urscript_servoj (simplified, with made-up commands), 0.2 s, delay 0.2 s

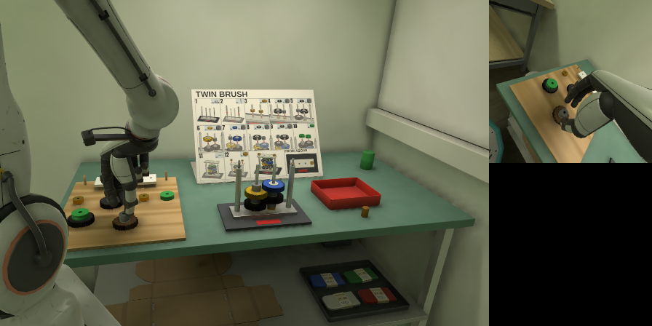R joints -27 -3 139 48 41 -113, 356 291 70, 1 1 -100, 13 99 1, 40, tips 22 36 176, 34 97 178, 9 97 178, -14 57 94, -30 55 85. Torso joints 470. Base. Camera 8 -399 459, 69 63 -36, 69 -72 5
servoj([-0.4781, -0.0559, 2.4203, 0.8305, 0.7228, -1.9646])
rq_move(180)
set_thumb([0.022, 0.036, 0.176])
set_index([0.034, 0.097, 0.178])
set_middle([0.009, 0.097, 0.178])
set_ring([-0.014, 0.057, 0.094])
set_little([-0.030, 0.055, 0.085])
set_torso([0.470])
set_base([0.000, 0.000, 0.0000])

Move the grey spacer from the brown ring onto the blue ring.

servoj([-0.4758, -0.0159, 2.4252, 0.8817, 0.7058, -2.0170])
rq_move(197)
set_thumb([0.022, 0.041, 0.176])
set_index([0.034, 0.093, 0.178])
set_middle([0.009, 0.092, 0.178])
set_ring([-0.014, 0.058, 0.094])
set_base([0.000, 0.000, 0.0002])
